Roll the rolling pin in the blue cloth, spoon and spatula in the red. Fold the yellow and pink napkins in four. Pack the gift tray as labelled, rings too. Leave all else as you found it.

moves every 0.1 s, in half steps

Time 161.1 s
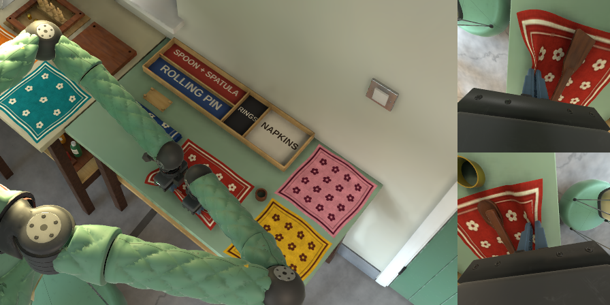C562 R479944429496600495436493423007e529830331 L456944449496600495564507576002e364841520

R511474519487500509500 L511476517487500509500
R515474521487500509500 L515476519487500509500
R515480521487500511500 L515480521487500511500
R517486519487500511500 L515486521487500511500
R517492519485500511500 L517492519485500513500
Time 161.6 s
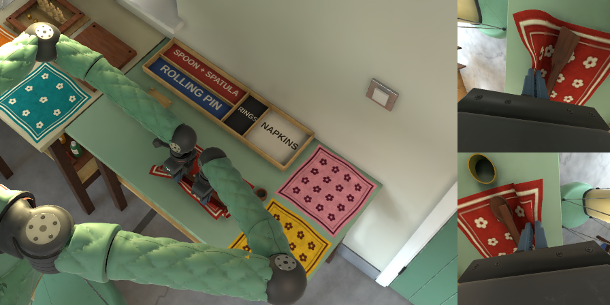C562 R484939435485597482438477425007e530829338 L461940454485597483563523575002e363844520

R515496521483500513500 L517494519485500513500
R515498521483500513500 L515498521483500513500
R515498521483500513500 L515498521483500513500
R515498519483500513500 L513498517485500513500
R513498517485500513500e503504558 L511500515485500513500
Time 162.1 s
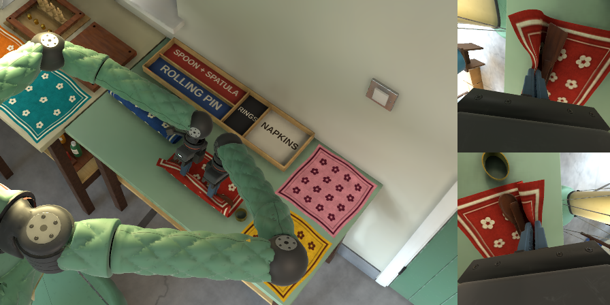C562 R489939441473591467442458430007e531830350 L466940460473591468558542569002e365852516

R511500515485500513500e503502558 L511500515485500513500
R511504515485500511500 L511504515485500511500
R511510515485500511500 L511510513485500511500e532530464
R509512513485500511500 L511512515487500511500
R507514510487500511500 L507516512487500511500
